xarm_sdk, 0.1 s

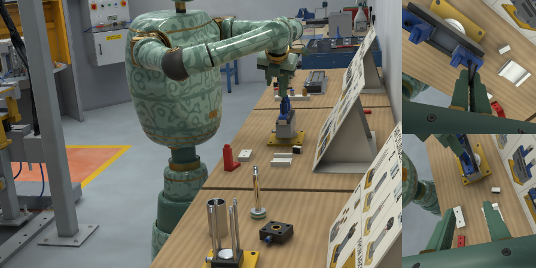R 493 -193 258, -26 56 -79, 97 15 -21, 42. L 443 -31 187, -3 -3 -100, 59 -81 0, 5. Base. Camera 1147 -1761 610, -49 82 -28, 87 49 -9
right.set_servo_cartesian([493.1, -193.1, 257.7, -165.1, -35.2, 90.0])
right.set_gripper_position(322)
left.set_servo_cartesian([443.4, -30.7, 186.9, 179.8, 2.4, 36.2])
left.set_gripper_position(35)
base.move(0.0, 0.0, 0.0)

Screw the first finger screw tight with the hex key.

right.set_servo_cartesian([492.9, -192.9, 257.8, -165.0, -35.2, 89.9])
left.set_servo_cartesian([441.8, -30.8, 183.4, 180.0, 2.7, 8.0])
left.set_gripper_position(0)
base.move(-0.1, 0.0, 0.0)
